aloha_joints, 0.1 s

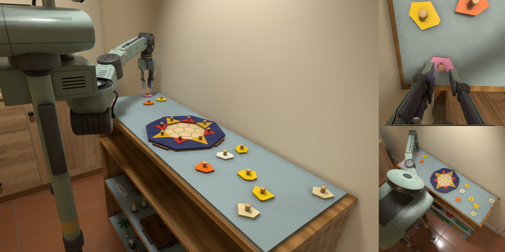R joints -69 102 84 33 -92 -104 121, 651 544 78, 0 0 -100, -100 -6 0, 26. Torso joints 600. Base. Camera 71 -745 457, 52 75 -41, 84 -55 5
[-1.205, 1.785, 1.466, 0.581, -1.603, -1.809, 2.118, 0.21, 0.600, 0.000, 0.000, 0.000]

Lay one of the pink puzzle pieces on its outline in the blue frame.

[-1.208, 1.771, 1.450, 0.592, -1.584, -1.806, 2.372, 0.21, 0.600, 0.000, 0.000, 0.000]
